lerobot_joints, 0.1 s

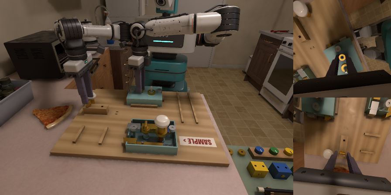R joints 100 47 -90 91 97 -98 -53, 496 -257 991, 0 0 -100, 99 14 0, 39. L joints 109 1 -97 96 108 -82 -6, 349 -71 974, 0 0 -100, -99 16 0, 26. Torso joints 343. Base. Camera 968 95 1331, -83 -18 -53, -22 98 0
{"right_j1.pos": 100.3, "right_j2.pos": 46.7, "right_j3.pos": -89.8, "right_j4.pos": 91.4, "right_j5.pos": 97.2, "right_j6.pos": -97.7, "right_j7.pos": -52.8, "right_grip.pos": 30, "left_j1.pos": 109.1, "left_j2.pos": 1.2, "left_j3.pos": -96.5, "left_j4.pos": 96.3, "left_j5.pos": 108.4, "left_j6.pos": -82.0, "left_j7.pos": -6.4, "left_grip.pos": 20, "t1.pos": 342.9, "forward.pos": 0.0, "left.pos": 0.0, "turn_left.pos": 0.0}

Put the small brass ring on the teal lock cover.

{"right_j1.pos": 100.3, "right_j2.pos": 46.7, "right_j3.pos": -89.8, "right_j4.pos": 91.4, "right_j5.pos": 97.2, "right_j6.pos": -97.8, "right_j7.pos": -52.7, "right_grip.pos": 30, "left_j1.pos": 109.2, "left_j2.pos": 1.2, "left_j3.pos": -96.4, "left_j4.pos": 96.2, "left_j5.pos": 108.6, "left_j6.pos": -82.3, "left_j7.pos": -6.4, "left_grip.pos": 32, "t1.pos": 342.6, "forward.pos": 0.0, "left.pos": 0.0, "turn_left.pos": 0.0}
